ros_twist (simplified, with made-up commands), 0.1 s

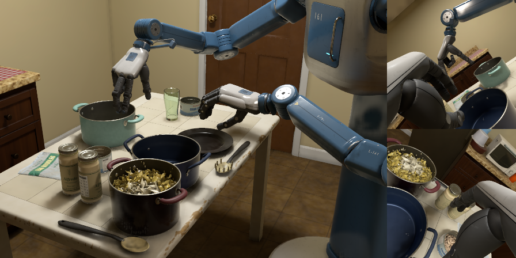R 735 -321 279, 0 0 -100, 74 67 0, 136, tips 21 -16 175, 34 147 178, 9 149 178, -14 57 94, -30 56 85. L 510 -77 281, 41 -46 -79, -53 58 -62, 38, tips 22 -37 176, 30 -96 178, 6 -96 178, -18 -97 173, -39 -100 155. Camera 1012 1188 848, -29 -87 -41, -95 31 1

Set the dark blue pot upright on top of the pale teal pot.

right_twist: {linear: {x: -0.002, y: 0.001, z: -0.095}, angular: {x: 0.00, y: 0.00, z: 0.00}}
right_gripper: {position: 0.136}
right_thumb: {thumb_x: 0.000, thumb_y: 0.000, thumb_z: 0.000}
right_index: {index_x: 0.000, index_y: 0.000, index_z: 0.000}
right_middle: {middle_x: 0.000, middle_y: 0.000, middle_z: 0.000}
right_ring: {ring_x: 0.000, ring_y: 0.000, ring_z: 0.000}
right_little: {little_x: 0.000, little_y: 0.000, little_z: 0.000}
left_twist: {linear: {x: -0.003, y: 0.000, z: -0.098}, angular: {x: 0.00, y: 0.00, z: 0.00}}
left_gripper: {position: 0.038}
left_thumb: {thumb_x: 0.000, thumb_y: 0.000, thumb_z: 0.000}
left_index: {index_x: 0.000, index_y: 0.000, index_z: 0.000}
left_middle: {middle_x: 0.000, middle_y: 0.000, middle_z: 0.000}
left_ring: {ring_x: 0.000, ring_y: 0.000, ring_z: 0.000}
left_little: {little_x: 0.000, little_y: 0.000, little_z: 0.000}
